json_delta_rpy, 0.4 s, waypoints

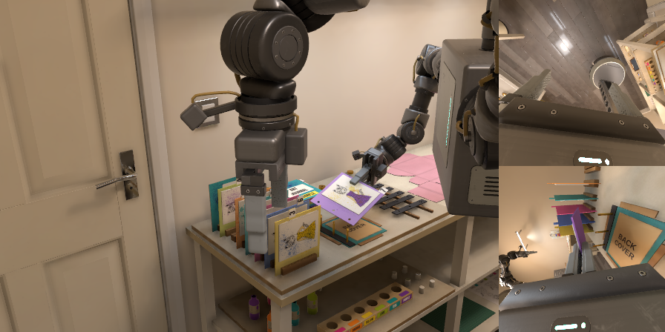R 325 -389 927, 51 81 -29, 4 -35 -93, 4. L 383 501 1247, 0 0 -100, 0 -100 0, 110. Base. Camera 258 1029 1521, 25 -90 -35, -97 -25 -4

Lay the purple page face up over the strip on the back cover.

{"right": {"position": {"x": -17.6, "y": -1.6, "z": -34.2}, "rotation": {"roll": 11.2, "pitch": 0.7, "yaw": -9.2}, "grip": 0.00}, "left": {"position": {"x": 0.2, "y": 0.2, "z": 0.2}}, "base": {"forward": -0.3, "left": 0.0, "turn_left": 0.0}}
